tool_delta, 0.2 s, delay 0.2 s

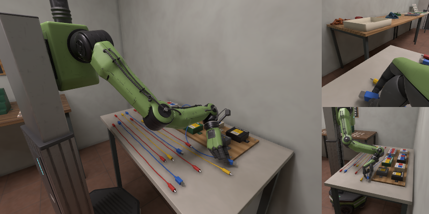R 266 434 507, 47 83 -29, -51 -1 -86, 0, tips 15 37 123, 16 60 124, 7 45 62, -10 38 59. Base. Camera 1258, -1 36 93, 100 2 0

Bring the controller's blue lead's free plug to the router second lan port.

R595486455508502455499t503527488i506473486m500499501r500500500 B500500500
